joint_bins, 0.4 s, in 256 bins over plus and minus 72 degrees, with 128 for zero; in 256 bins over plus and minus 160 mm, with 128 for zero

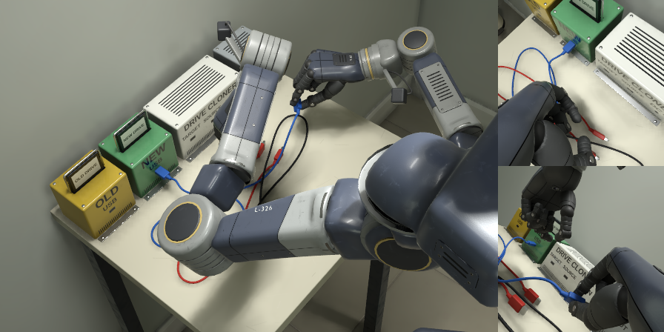R joints -62 38 83 90 36 -78 -79, 533 24 93, 33 52 -79, 50 62 61, 0, tips 15 36 124, 16 54 126, 7 45 63, -10 43 56, -22 42 50. L joints 35 67 -78 93 50 -98 140, 536 140 114, 23 -49 -84, -15 -87 47, 9, tips 18 -30 107, 18 -64 108, 7 -44 74, -10 -40 66, -21 -39 59. Torso joints 569. Base. Camera -226 610 1112, 53 -32 -78, -59 -80 -7

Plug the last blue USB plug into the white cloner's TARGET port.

143 129 134 101 162 119 98 0 128 128 128 128 128 128 128 128 128 128 128 128 128 128 128 120 129 129 122 137 139 102 26 128 128 128 128 128 128 128 128 128 128 128 128 128 128 128 128 128 128 128
